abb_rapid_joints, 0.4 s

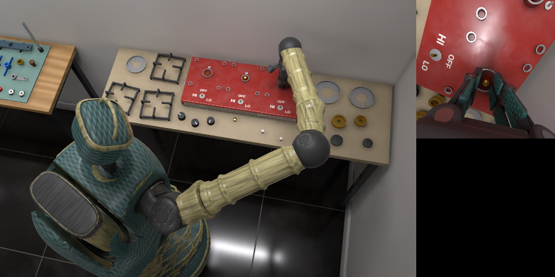R joints 120 34 54 91 -65 -73 -83, 817 -186 902, 0 0 -100, 79 62 -1, 26. Torso joints 508. Base. Camera -60 -636 2482, 27 31 -91, 63 -77 -8
MoveAbsJ [119.7,34.3,54.1,91.1,-65.0,-73.4,-82.9], vmax, fine, tool0;
g_MoveTo 25.7;
Set_torso [508.1];
Set_base [0.0,0.0,0.0];

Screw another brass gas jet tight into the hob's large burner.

MoveAbsJ [116.6,36.1,59.3,91.3,-68.7,-76.5,-129.7], vmax, fine, tool0;
Set_torso [506.9];
